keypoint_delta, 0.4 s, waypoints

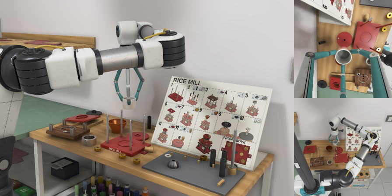R -69 308 1302, 5 100 6, -85 7 -53, 49, tips 0 -30 199, 28 17 200, -26 16 200. Base. Camera 471, 1 22 97, 100 -2 0

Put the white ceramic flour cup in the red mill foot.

R496478396489501488512498508t500513497i481489495m517490495 B500500500
